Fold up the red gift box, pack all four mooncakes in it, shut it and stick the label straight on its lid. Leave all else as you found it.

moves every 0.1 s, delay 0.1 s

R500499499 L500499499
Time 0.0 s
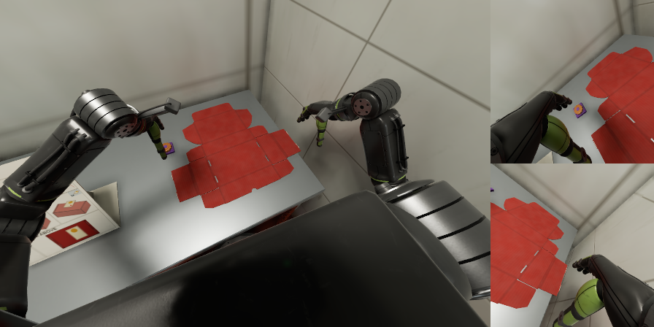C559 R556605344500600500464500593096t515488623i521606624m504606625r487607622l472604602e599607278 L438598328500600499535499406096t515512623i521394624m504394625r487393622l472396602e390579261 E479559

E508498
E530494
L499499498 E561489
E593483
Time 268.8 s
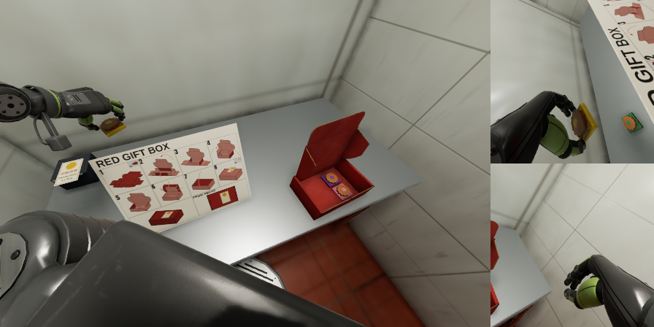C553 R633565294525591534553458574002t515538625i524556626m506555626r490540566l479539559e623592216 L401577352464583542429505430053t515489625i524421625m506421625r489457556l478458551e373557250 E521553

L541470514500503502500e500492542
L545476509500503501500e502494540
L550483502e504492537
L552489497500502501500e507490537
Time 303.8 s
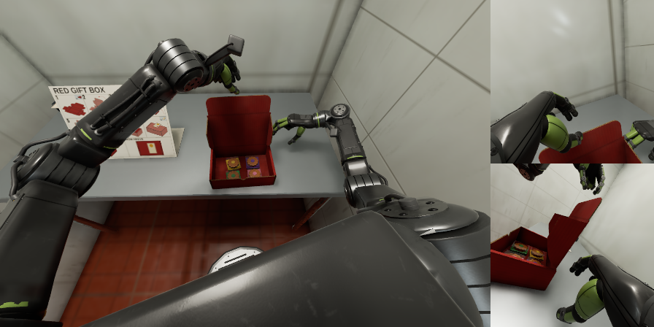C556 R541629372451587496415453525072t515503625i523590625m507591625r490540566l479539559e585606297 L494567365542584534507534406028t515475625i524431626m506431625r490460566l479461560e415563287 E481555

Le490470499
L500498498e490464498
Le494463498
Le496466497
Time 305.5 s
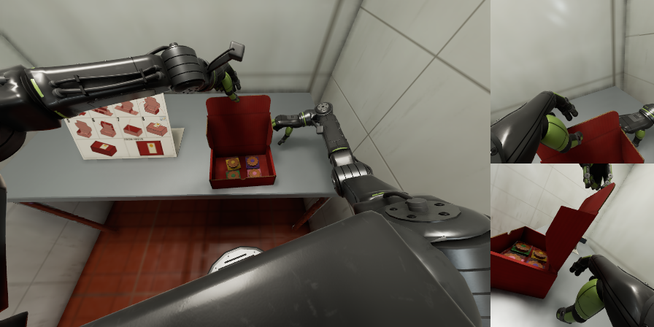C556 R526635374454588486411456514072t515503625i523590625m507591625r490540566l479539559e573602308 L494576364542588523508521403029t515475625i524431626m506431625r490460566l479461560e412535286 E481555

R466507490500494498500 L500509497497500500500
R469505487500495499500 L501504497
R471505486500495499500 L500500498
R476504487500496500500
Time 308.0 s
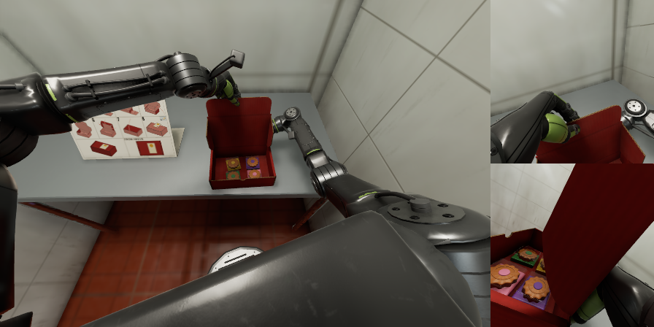C556 R505640366459589480409458501073t515503625i523590625m507591625r490540566l479539559e564606307 L495580364542589519508517402000t515460625i525446626m506447625r490460564l479461558e413536286 E481555

Lr500500497l500500497
Rt500499500m500499500 Lr500500497
Rt500503500i500497500m500497500r500501499l500500499 Lr500500497l500500498
Rt500508500i500495500m500495499r500500497l501500497 Li497510496r500500497l500499498
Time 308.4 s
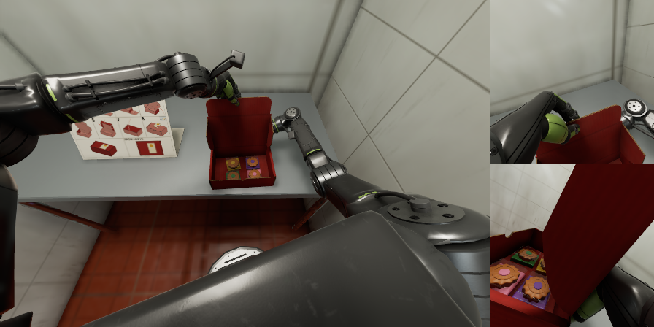C556 R505640366458589480409458501071t515503625i523590625m507590625r490540566l479539559e564606307 L495580364542589519508517402000t515460624i525446626m506447624r490460560l479461555e413537286 E481555

Rt500508500
Ri500499501m500499500r500500497l501500497 Lt501484494r500499498l500499498
Rt500500499i500501501m500501501r500500497l500500498
Rt500497500i500502500m500502501r500500497l500500498
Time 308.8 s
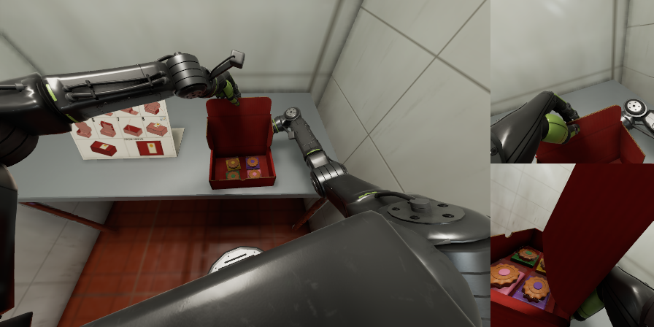C556 R505640366458589480409458501061t515511625i523587626m507587625r491540562l479539556e564606307 L495580364542589519508517402000t515460624i524446626m506447624r490459558l478459552e413537286 E481555

Rt500496500i500502499m500502500r499501498l500501499 Lm500505498r499499499l500499499
Rt500496500r499501500l500501500
Ri501502500r500501501l500500501
Rt500498500m500501500r500500502l500499502 L499499495504500500500i497511496r500499499
Rt500498500r500500502 L500500490511500501500
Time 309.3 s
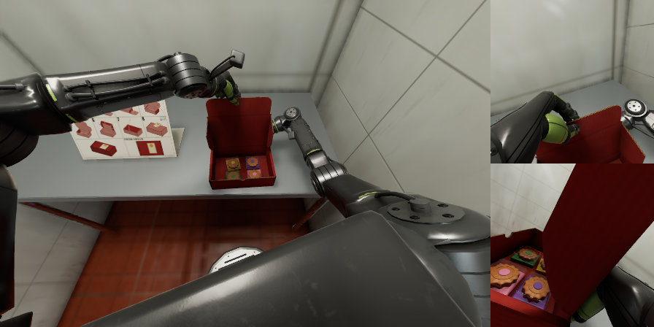C556 R505640366458589480409458501068t515506625i524589626m507589625r490541562l479540556e564606306 L494580363542588521508519402000t515460624i524446626m506447625r490458557l478458551e412537286 E481555

Rr500500502l500500502 L500502485516501502500
R499498498r500500502 L500503484518501501500e488519496
Rt500498500i500502500m500501500r500500502l500500502 L500505485518500501500e491522497
Rr500500502 L500507485518500501500
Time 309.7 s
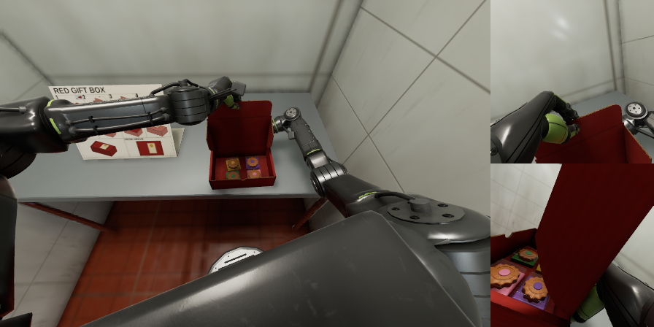C556 R505640366458589480409458501070t515504625i524589626m507590625r490540564l478540558e564607307 L495580359541581543507544410000t516460624i525445627m506447625r490458556l478458551e407544284 E481555

Rr500500502 L501509486517500502500
Rl501500501 L501511487517500502500i496513495m500504498r500499499
L501513488517500502500
Ri500501499 L500515489517500501500e498533495
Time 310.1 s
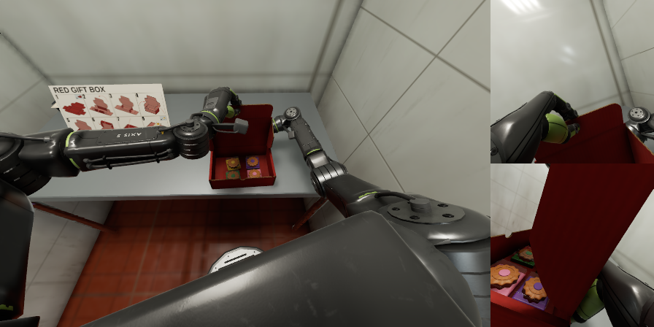C556 R505640366458589480409458501072t515503625i524590626m507590625r490540566l479539559e564606307 L495581354539567563505567426000t516458624i524443627m506446625r490457556l478458551e405557283 E481555

L500517491517500501500t499488495i498514494m499506497e501532495
L500518492517500502500e502533494
L500520493517500502500t500487495i498514495e504532494
Ri501501500 L500521495517500502500
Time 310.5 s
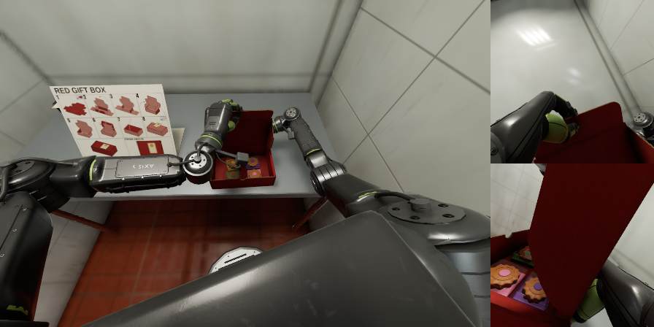C556 R505640367459589480409458501072t514503625i523591625m507590625r490540566l479539559e564606308 L495585351539548579505584447000t517455623i526442627m506444626r490457556l478458551e405569281 E481555

L501520496517500502500t499489496m500509495
L501519496516500503500
L500518496516500503500e510520498
Ri500501501 L500518497517500502500e512518499
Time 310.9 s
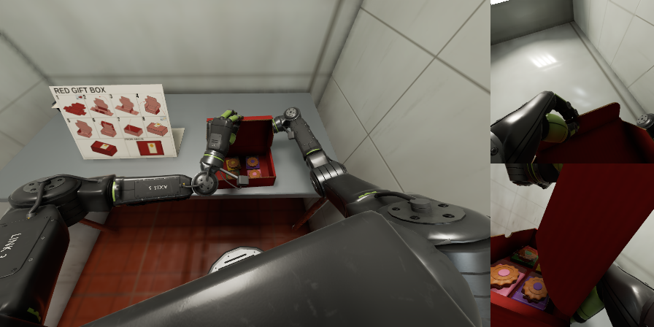C556 R505640366458589480409458501073t515503625i524591625m507590625r490540566l479539559e564606307 L495590349538526589502596471000t517456623i526443627m506444625r490457556l478458551e408579279 E481555

L501517498517500502500e514517500
L500516498517500502500e516516501
L501518497515500501500
L501520496511499501500t501487495
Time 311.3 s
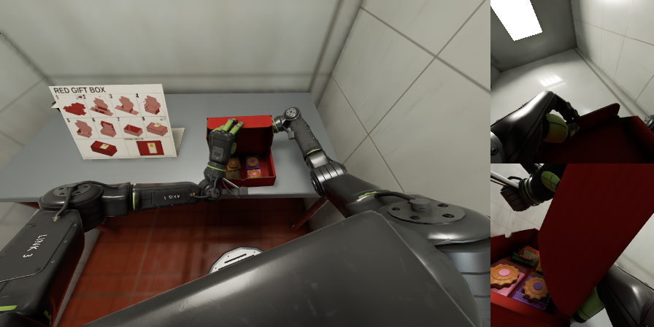C556 R505640366458589480409458501073t515503625i524592626m507590625r490540566l479539559e564606307 L496595348537503593501600496000t516457624i525444627m507444625r490457556l478458551e414586278 E481555

Ri500499500 L501522496507500502500
L500522497503500501500
Ri500499499 L500519499501500501500t502485494i497509497
L500514500
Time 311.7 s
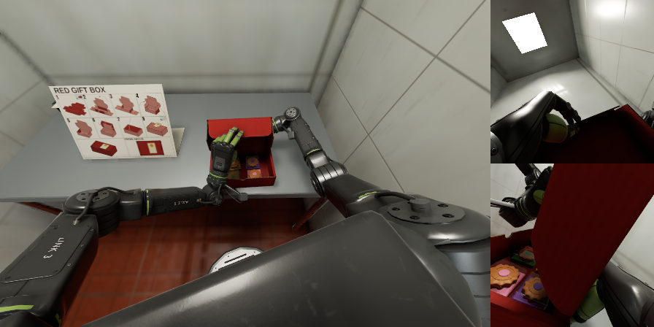C556 R505640366458589480409458501073t515503625i523591626m507590625r490540566l479539559e564606307 L496602347537495593500600505001t515458624i525445626m507440626r490457556l478458551e418591278 E481555

L501510495
L502507483498500501500
L503507473499500501500t504485494m499514495e494504494
L503508468
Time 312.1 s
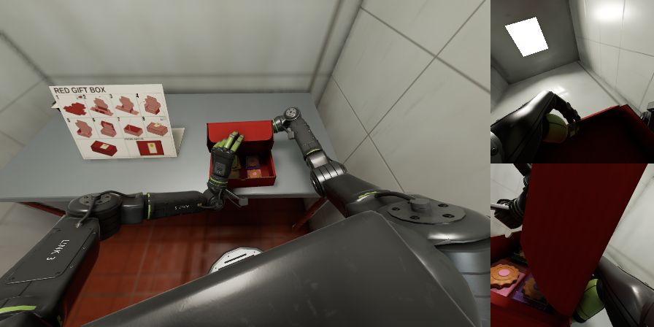C556 R505640366459589480409458501072t515503625i524591625m507590625r490540566l479539559e564606307 L496603340537494593500600507001t515458624i525444627m507440626r490457556l478458551e417593276 E481555

L503511467
L503516468
L503521471t504484493m498514494
L503525474
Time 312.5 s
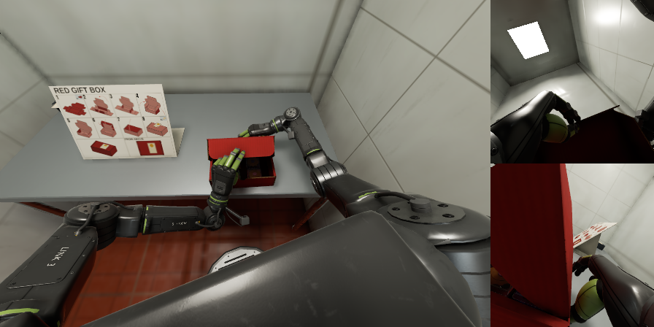C556 R505640366458589480409458501072t515503625i524591625m507590625r490540566l479539559e564606307 L497609327537494593500600506001t515458624i525445627m507441626r490457556l478458551e415598271 E481555

L502525480t505484494m498512495e504518485
Ri500500501 L501521486e503517485
L500515493
Rt501500500 L500509498
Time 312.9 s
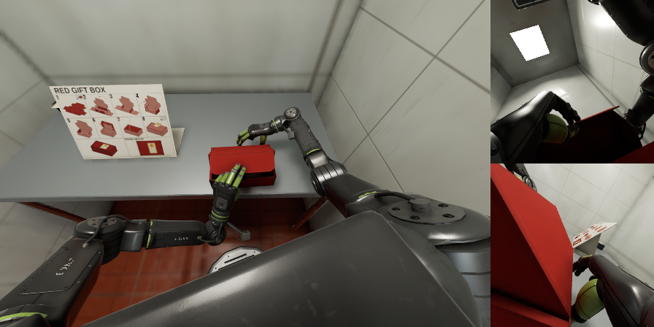C556 R505640367458589480409458501072t514503625i523591626m507590625r490540566l479539559e564606308 L498616320538494592500600507001t515459624i524445626m506441626r490457556l478458551e416604266 E481555

hold
Lt507483493i498508497
hold
L500499499500500500500
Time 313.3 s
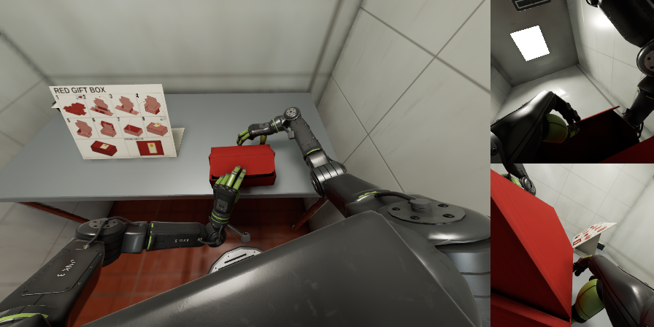C556 R505640367458589480409458501072t514503625i523591626m507590625r490540566l479539559e564606308 L498617319538494592500600507001t515459624i524445626m506441626r490457556l478458551e417605265 E481555

Rt502500499
Ri501500499 Lm500513494
hold
Rt502500500 L500499499500500500500
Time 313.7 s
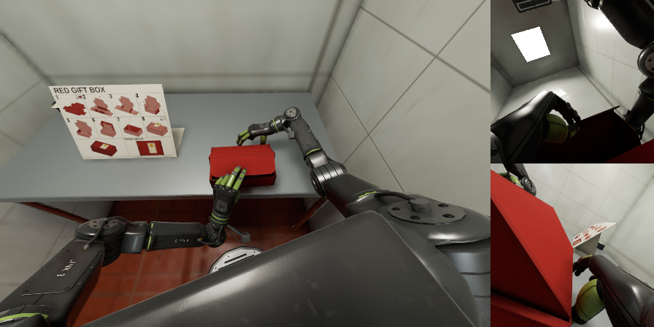C556 R505640366458589480409458501072t514503624i524591625m507590625r490540566l479539559e564606307 L498616319538493592500600508000t517458624i525445626m507442626r490457556l478458551e417604265 E481555

hold
L500500499
Rt502500501
hold
Ri501500501 L500499499500500500500
hold
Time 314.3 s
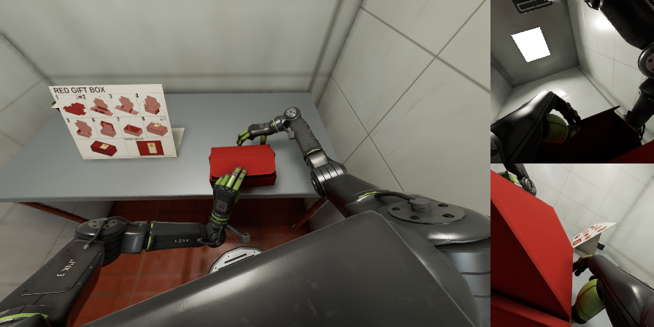C556 R505640366458589480409458501073t515503625i524591625m507590625r490540566l479539559e564606307 L498616318538492592500600509000t517458624i525445626m507443626r490457556l478458551e417604265 E481555

hold
Rt502500500
Lt503490496i499505498m499507497
Lt501498500i500501500m500501500
Ri500499500 Lt500502500i500498500m500498500
Lt500504500i500496500m500496500
Lt500508499i500491499m500493499r500501501l500501501
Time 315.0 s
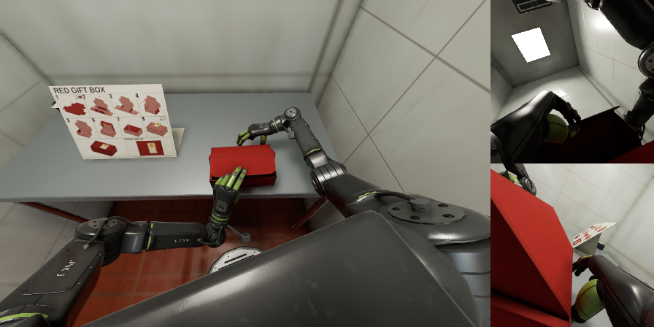C556 R505640366458589480409458501072t515503625i524590626m507590625r490540566l479539559e564606307 L498616318538492592500600509003t516460624i525443627m508440626r490457556l478458551e417604265 E481555

Ri500500499 Lt499520500i499481499m500485499r500501502l500500503
Lt499523500i498480498m499478498r500501505l501502505
Ri499500500 Li499485499m499477497r500501504l501501503
Li500494500m498484498r500501507l501502504
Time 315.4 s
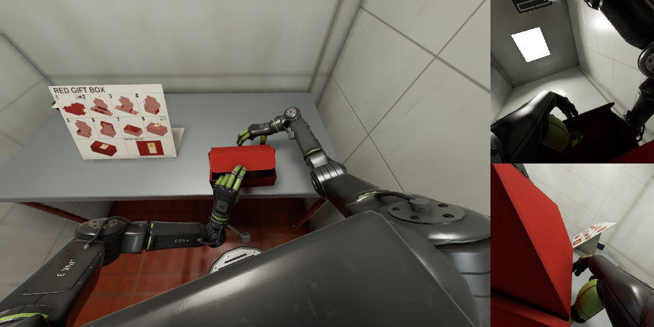C556 R505640366458589480409458501072t515503625i524590625m507590625r490540566l479539559e564606307 L498616318538492592500600508044t516481624i524423625m507420625r490459559l478460555e417604265 E481555

Lm499498500r500501505
L499498499498499500500i500501500m500507502r500501504
L499495501494498500500m500510502r500500502l500500502
L499489500489498500500m500507501
